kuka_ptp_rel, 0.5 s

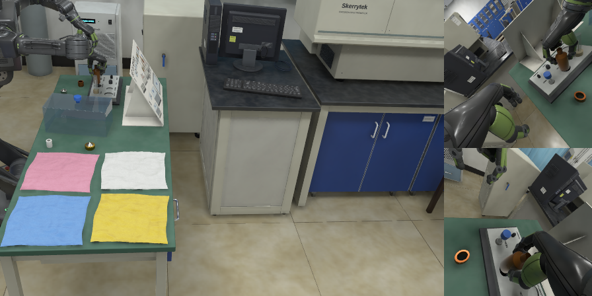R joints 95 27 -108 116 51 -58 73, 440 0 902, -1 0 -100, 86 51 -1, 29, tips 15 22 124, 23 67 125, 6 66 125, -10 43 56, -22 42 51. L joints 86 72 -85 130 67 -60 39, 420 221 964, 1 0 -100, -91 42 -1, 46, tips 15 -16 125, 24 -77 126, 6 -77 125, -10 -40 66, -21 -39 60. Torso joints 402. Base. Camera 217 -2219 1918, 33 77 -55, 94 -34 9

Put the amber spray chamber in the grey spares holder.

R: PTP_REL {A1 -0.04, A2 1.34, A3 -0.20, A4 0.62, A5 -0.18, A6 0.40, A7 -0.59}
R: GRIP(14.1)
L: GRIP(46.0)
